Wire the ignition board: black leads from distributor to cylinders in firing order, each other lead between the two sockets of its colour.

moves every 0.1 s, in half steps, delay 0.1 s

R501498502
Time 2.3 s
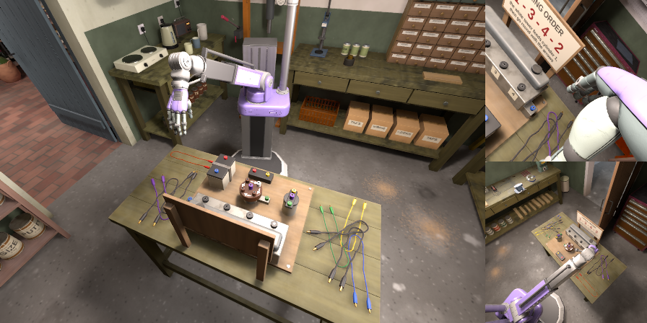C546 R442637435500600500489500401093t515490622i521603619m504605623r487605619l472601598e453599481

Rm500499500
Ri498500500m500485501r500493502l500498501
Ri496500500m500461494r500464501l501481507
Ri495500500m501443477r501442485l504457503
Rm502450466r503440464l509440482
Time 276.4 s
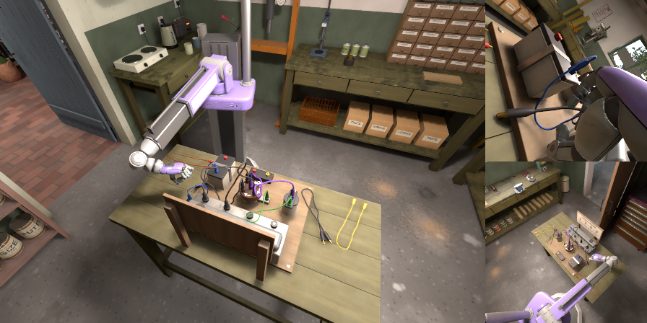C546 R432705416539590479589469534011t517526604i518569605m506536586r491531578l482532570e398664437

R511518519491470522500
R511518517492470520500
R509520518494468519500
R511522517494468519500
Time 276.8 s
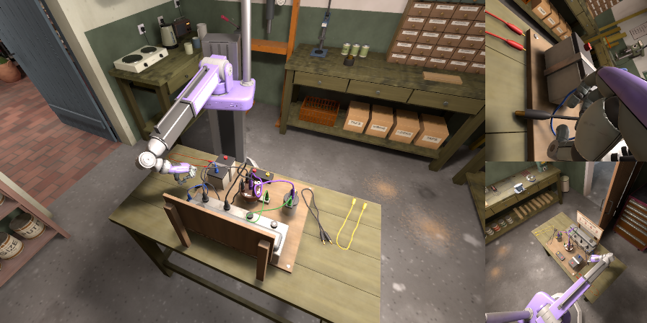C546 R434710420529594481582486555011t517526604i518569605m506536586r491531578l482532570e406662435

R511520517494468519500
R513522517496466518500
R512526515499468515500
R513534506499480509500
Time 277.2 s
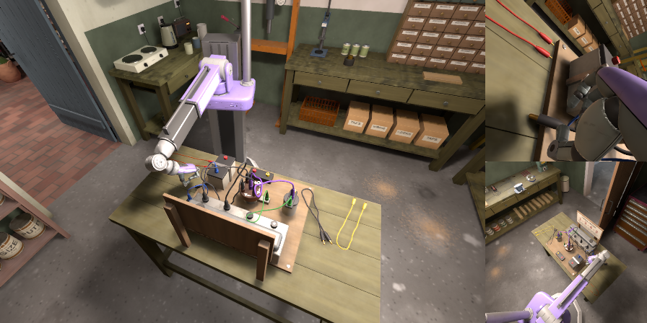C546 R436715424521597484566498575011t517527604i518569605m506536586r491531578l482532570e416662433

R514538497
R509528497
R502508499500500500500
hold
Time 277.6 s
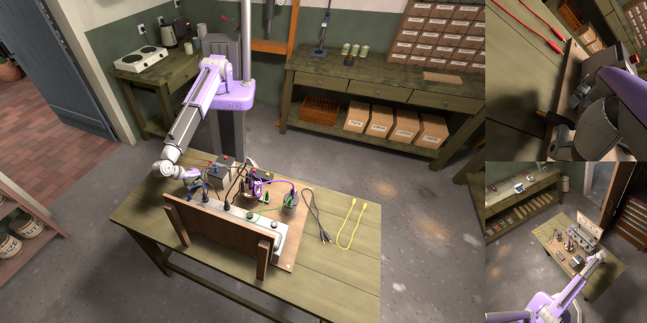C546 R438722423519597485562500578011t517527604i518569605m506536586r491531578l482532570e421668431

hold
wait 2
R506510500
R514522497
R516528496
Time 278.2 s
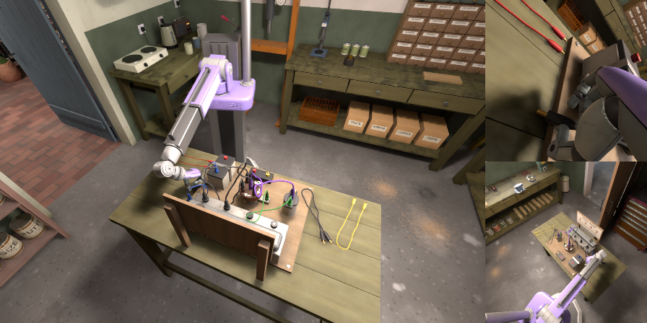C546 R439724423519597485562500578011t517527604i518569605m506536586r491531578l482532570e421668430

R511528496
R506516498
hold
Rt501502500i500498500
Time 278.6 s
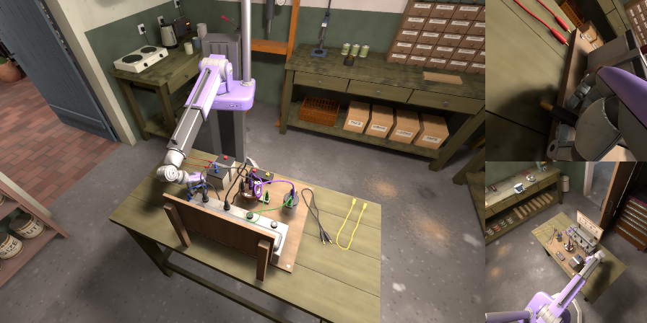C546 R441728422519597485562500578011t517526604i518569605m506536586r491531578l482532570e424673429

Rt500505500i500495500
Rt500505500
Ri501495499
Rt500501500i501495499
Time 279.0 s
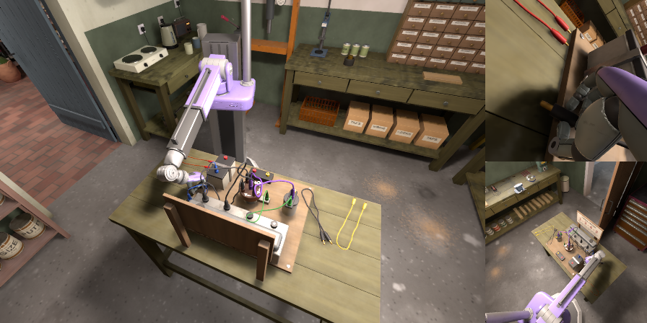C546 R441728422519597485562500578005t517531604i518565605m506536586r491531578l482532570e424673429

Rt500496500i501495499
Rt500496500i500495499
Rt500500499i500499500
Rt501507498i501496498m500500499r500499498l501500499
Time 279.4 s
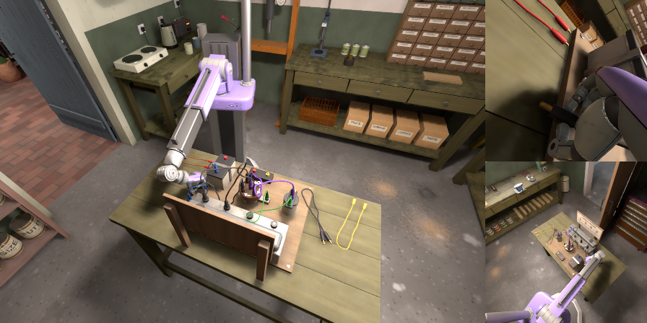C546 R441728422519597485562500578005t517528604i519559604m506536586r491531578l482532570e424673429

Rt501512496i502492495m500498496r500499496l502499496
R498496501t501515494i502488492m500498496r500499496
R497484503i502488492m500498496r500499496l502499496
R496470506m500498496r500499496l502500496
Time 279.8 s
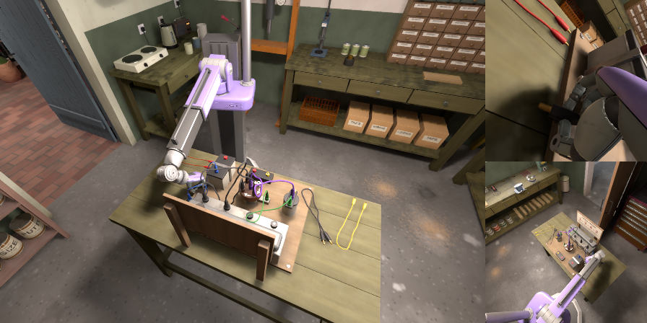C546 R441728422519597485562500578000t517533603i523558604m506534583r492530575l483531566e424673429

R494462507t502513494i498488492m500499496r500499496l501499496
R494462507i500487491m500499496r500499496l501499496
R497478503i501486491m500499496r500499496l500499496
R499492503m500499496r500499496
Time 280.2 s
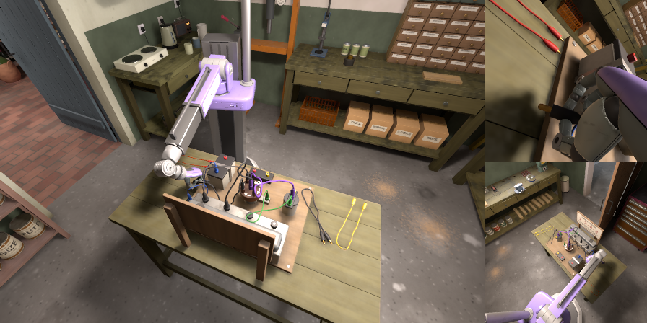C546 R440721423519597485562500578000t516535604i521559604m506533578r492529570l484530561e423667430

Rm500499496r500499496l500501498
Rt502512493m500500496r500500496
hold
Rm500500497r500500497l501501499
hold
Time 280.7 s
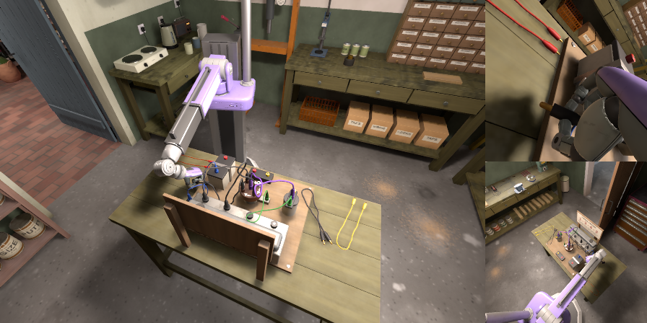C546 R440721423519597485562500578000t517535604i519559605m507532572r492528566l483531557e423666430

R501498502
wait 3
R499478503497502499500
R495456504492502496500
R490440508483506494500
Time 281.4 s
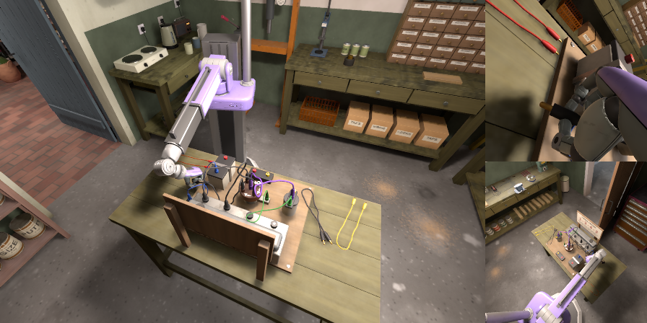C546 R440719423519597484562500578000t517535604i519559605m507532570r492528565l484531556e423665431

R486432509473510491500
R486428509469514490500
R492426507469516490500
R510420498472520493500
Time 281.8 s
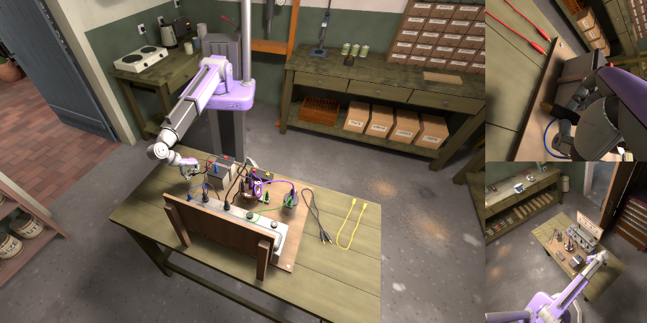C546 R438705424523591466568510573000t517535604i519559605m507532570r492528565l484531556e418652442

R531414484478524493500
R550418473486528492500
R565428463493528492500
R575446455491524488500
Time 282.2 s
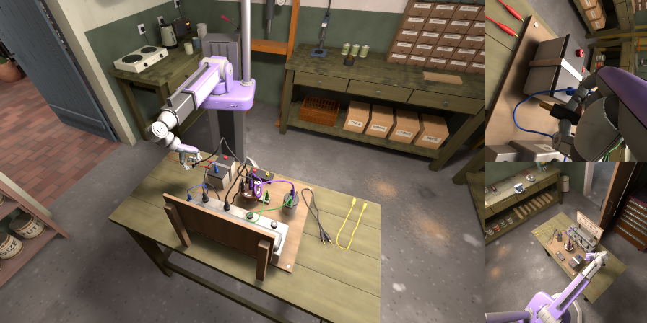C546 R444687420519583448580517557000t517535604i519559605m507532570r492528565l484531556e422639451

R581462449485520482500
R580480445476516481500
R576494446472512481500
R572506448469510479500
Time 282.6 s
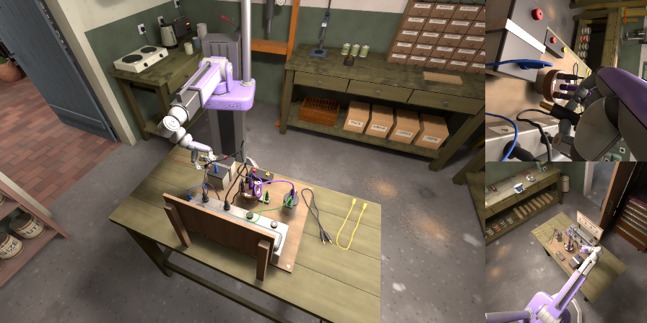C546 R461678408519576437590513542000t517535604i519559605m507532570r492528565l484531556e433635450

R570516446466508483500
R569522445465510485500
R571524444465510485500
R573522443465514487500
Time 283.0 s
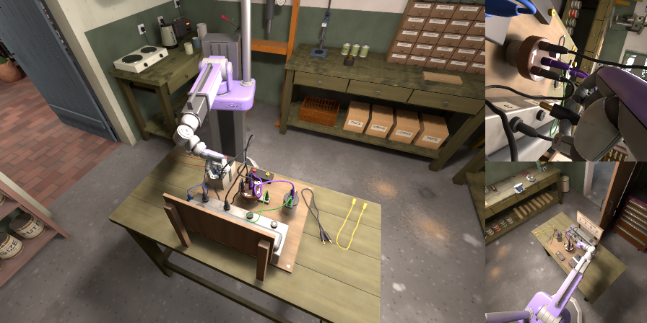C546 R476680396522556420594510533000t517535604i519559605m507532570r492528565l484531556e444645449

R573518439468518488500
R576506434472522489500
R571490431476524487500
R564470431479524484500
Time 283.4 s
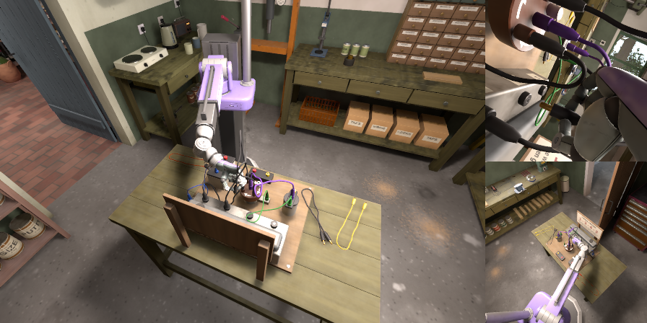C546 R492682381515535407598508518000t517535604i519559605m507532570r492528565l484531556e458656446

R553464436485522482500
R533490451491516486500
R513522472
R503522486
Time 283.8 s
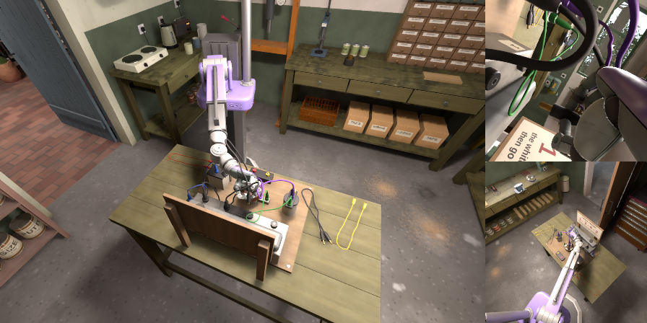C546 R503677368503524403600498502000t517535604i519559605m507532570r492528565l484531556e471659439

hold
hold
hold
hold
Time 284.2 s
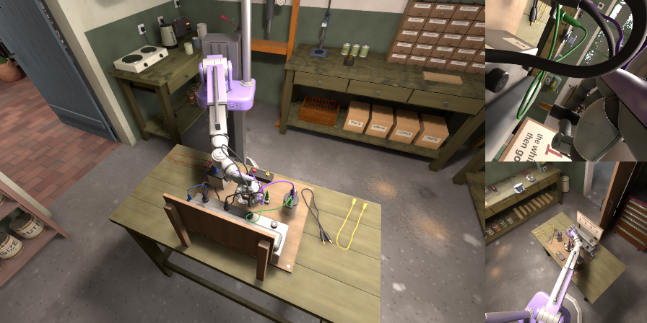C546 R503680366503523403600497502000t517535604i519559605m507532570r492528565l484531556e472662438

hold
hold
R499510503504502500500
R499524503509502501500
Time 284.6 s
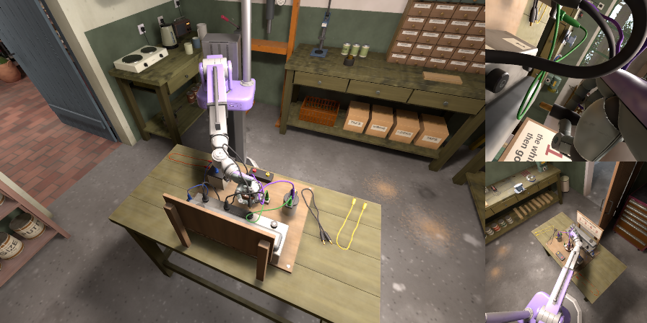C546 R503681366502524403600497502000t517535604i519559605m507532570r492528565l484531556e472662438

R498534501513500501500
R498540501515500501500
R498538501511500502500
R499528503507500502500
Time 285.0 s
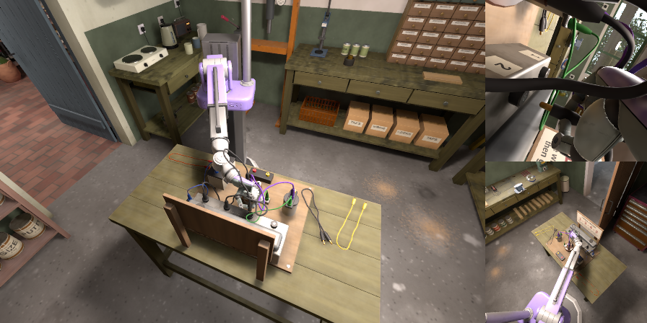C546 R503689365502533406600498501000t517535604i519559605m507532570r492528565l484531556e472664436

R499514503
hold
hold
hold
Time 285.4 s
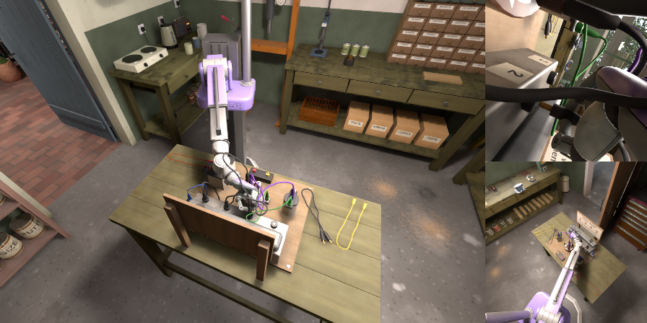C546 R503692365502535406600498501000t517535604i519559605m507532570r492528565l484531556e472667435

hold
hold
R497496503
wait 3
R499504503
R497508503497500499500
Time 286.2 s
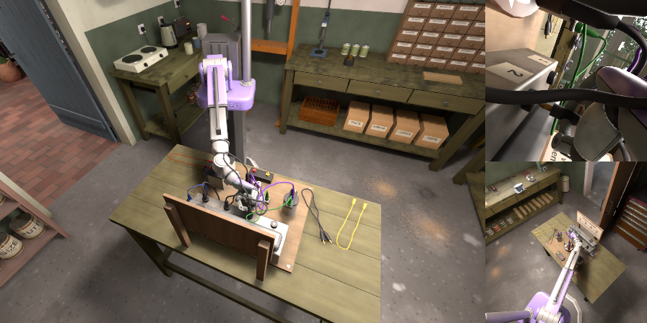C546 R503692366502535406600498501000t517535604i519559605m507532570r492528565l484531556e472667435

R497510503
R499508503
hold
R499500503
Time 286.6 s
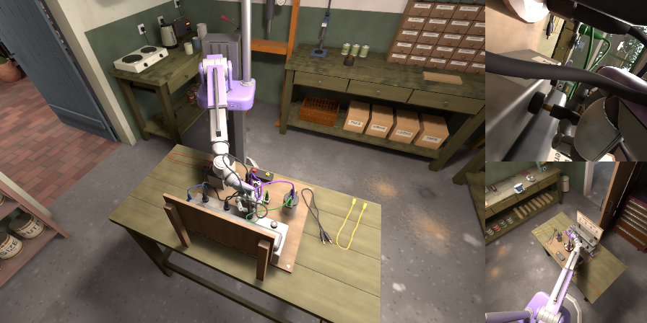C546 R503695366502535406600498501000t517535604i519559605m507532570r492528565l484531556e472669436

hold
hold
hold
hold
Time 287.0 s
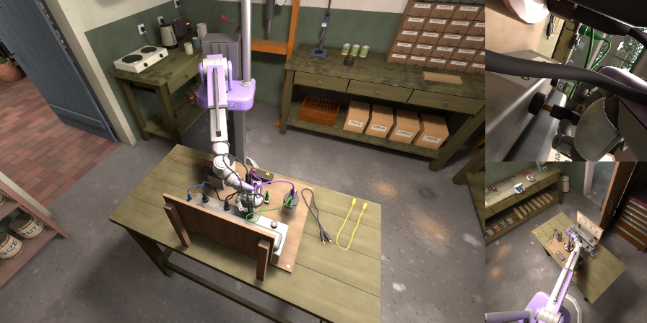C546 R503695366502535406600498501000t517535604i519560605m507532570r492528565l484531556e472669436

hold
hold
R498502501t503515490i504483488m500501500r500501498
R497506499t503516490i504482488
R497508499
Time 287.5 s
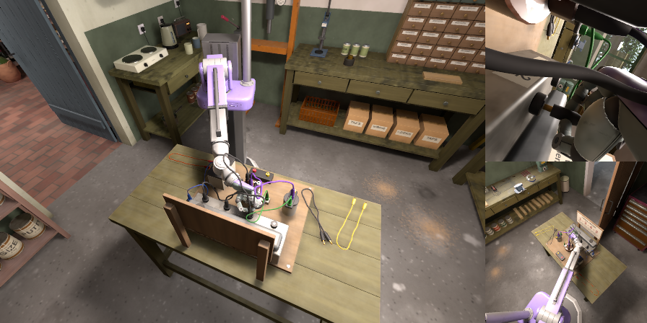C546 R503695366502535406600498501000t517535604i519559604m507532570r492529565l484531556e472669435

R497510499
R498510501
R496512501
R496514501
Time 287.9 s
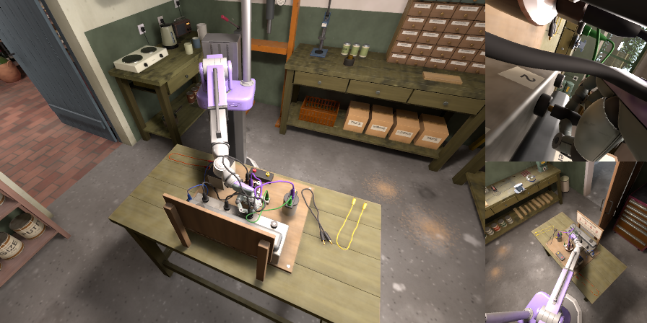C546 R503697365502535406600498501000t516535604i519559605m507533570r492529564l484531556e472671435

R497518499
R497520499
R497518499
R496516500
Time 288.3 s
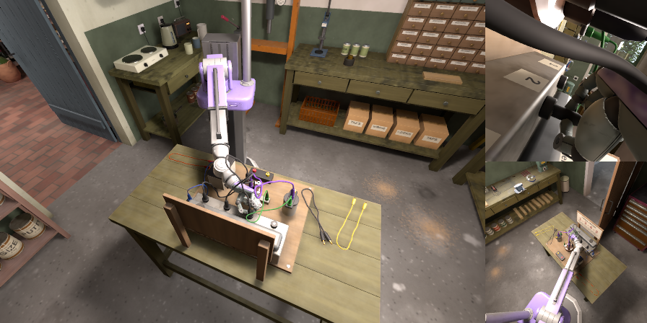C546 R503698365502535406600497501000t515535604i519560605m507533570r492529564l484531556e472672435

hold
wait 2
R498504501
R498494501t504512494i503486491
Rt501504498i501495497r500500499
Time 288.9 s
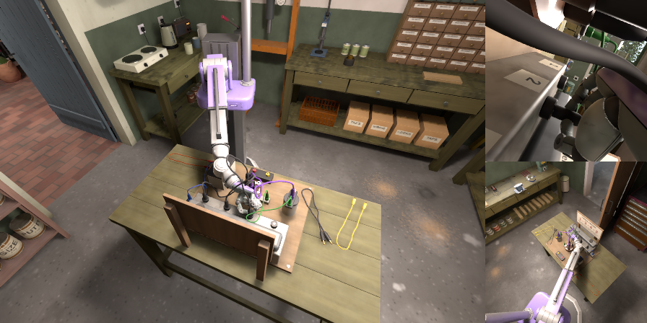C546 R503698366502535406600497501000t515535604i519560605m507533570r492529564l484531556e472672435

Rt499500499i500501500r500500501
Rr499500500
Rt499499500r500500499
R499496503t499498500i499500500r500500499
Rt499496499i499502500
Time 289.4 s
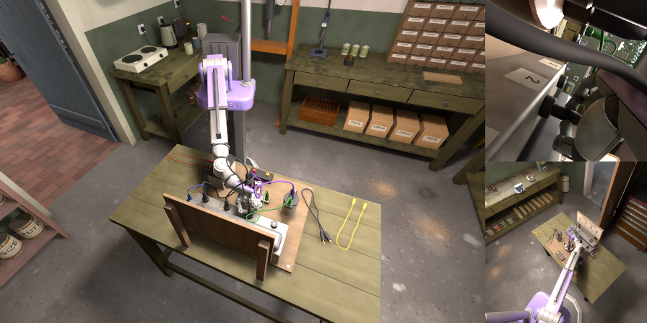C546 R503698365502535406600498501000t515534604i518562605m507533570r492529565l484531556e472672435

Rt499493500i499507500m500500504r500500503l500499504
Rt501493501i499507500m500501505r499501505l499500505
Rt502497500i499504500m500502511r499501505l499501509
R498496505i500501500m500502511l499501506
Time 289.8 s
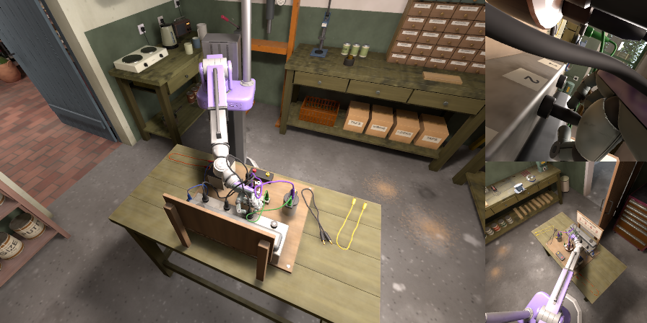C546 R503698365502535406600498501010t515526604i517569606m507533574r492529569l483531560e472671435

R498482518t502500500m500502509r500501503
R495466534t501500500r500501503l500501502
R486458543495512493500m500501503r500501503l500501502
R475458543493524488500m500501502r500501503l500501502
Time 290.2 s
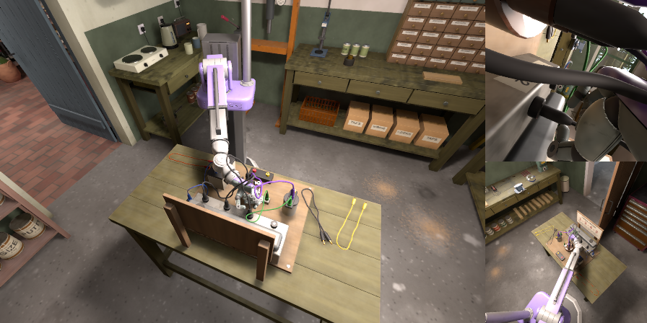C546 R502693370501534406600497500011t517526604i517569606m507535585r492530574l482532565e472669439

R468464540493532486500r500501504l500500504
R466468534493536486500l500500504
R463472533497538486500
R461472532499538485500l500500502
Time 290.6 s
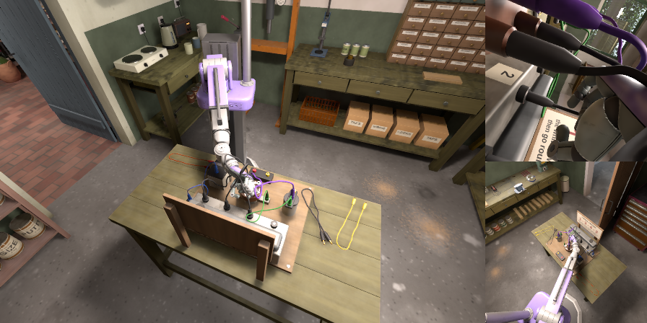C546 R495686377483531406597487478011t517526604i517569606m507536586r492532578l482532569e473666452

R454470532501538487500
R447470530504538488500
R439470531507538489500
R432470529508536488500
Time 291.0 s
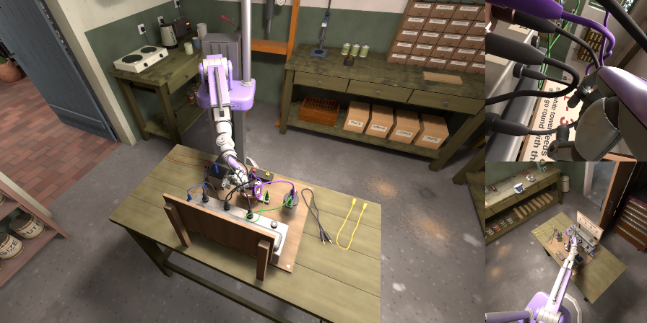C546 R485681384462536415586478453011t517526604i517569606m507536586r492532578l482532571e475662462

R425466528510536488500
R417464529512536487500
R412466528514534486500
R406466528514534486500
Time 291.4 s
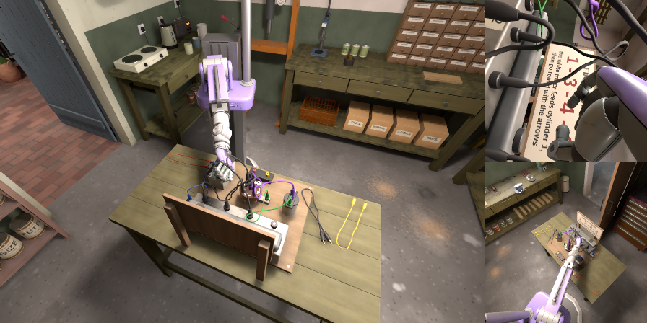C546 R468675390446546430568476431011t517526604i517569606m507536586r492532578l482532571e472654468

R400470530515532484500
R399474533516530481500
R396482536516530481500
R397492538516528479500
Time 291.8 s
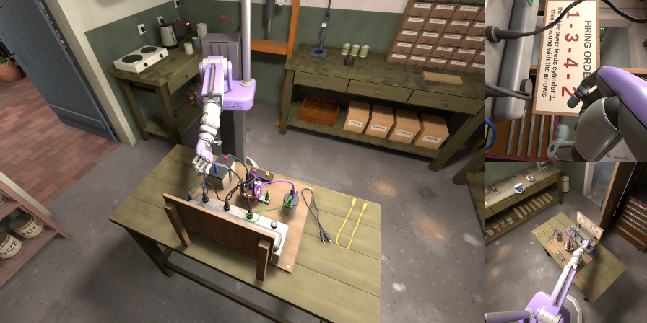C546 R447670398439561449548477415011t517526604i517569606m507536586r492532578l482532571e463643471

R396500541514526475500
R396506543514526474500
R399512544512526474500
R400520546510526475500
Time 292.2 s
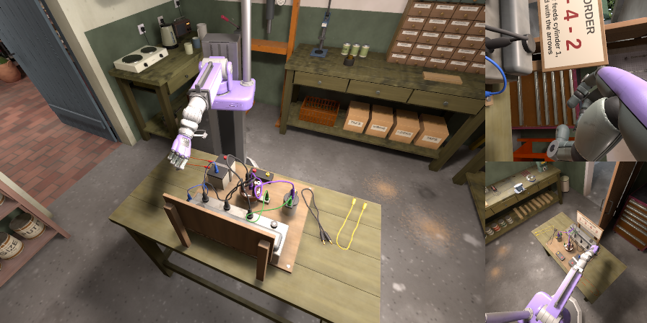C546 R425671407444577468527480406011t517526604i517569606m507536586r492532578l482532571e448637473

R400526548507526474500
R403530549507526474500
R407530549507526474500
R409528553507526474500
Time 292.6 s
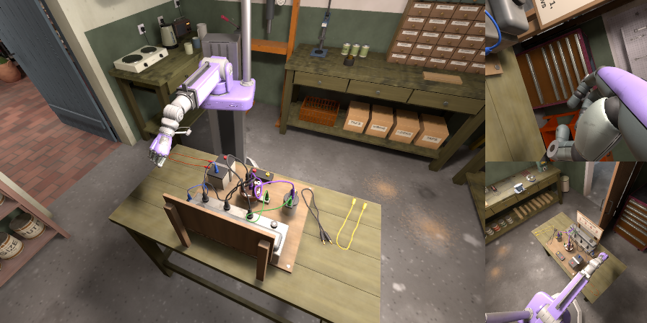C546 R405678417456588482505482402011t517526604i517569606m507536586r492532578l482532571e432638477

R408528557507526472500
R411528560507524472500
R415528563507524472500
R416528567507522472500
